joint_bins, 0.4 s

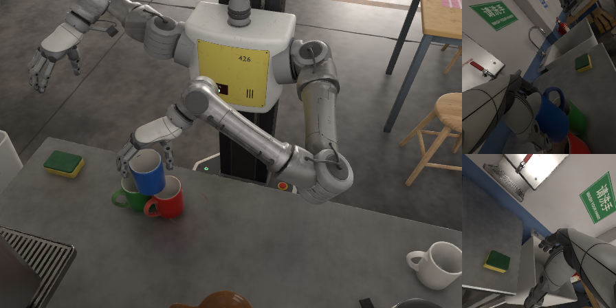R joints 91 126 -52 140 -94 84 -126, 363 -422 242, 16 -27 -95, 92 -30 24, 104, tips 9 -11 133, 25 113 134, 7 113 136, -11 113 132. L joints 78 30 -41 112 -122 82 -150, 520 -108 164, 27 -10 -96, -54 81 -24, 93, tips 10 4 134, 25 -103 136, 7 -106 136, -11 -104 131. Torso joints 591. Camera 1032 257 893, -63 -18 -76, -28 96 0

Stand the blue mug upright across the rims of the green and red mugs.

128 128 128 128 128 128 128 255 128 128 128 128 128 128 128 128 128 128 128 128 128 128 128 128 128 128 128 255 127 131 127 128 123 127 128 125 128 128 123 128 128
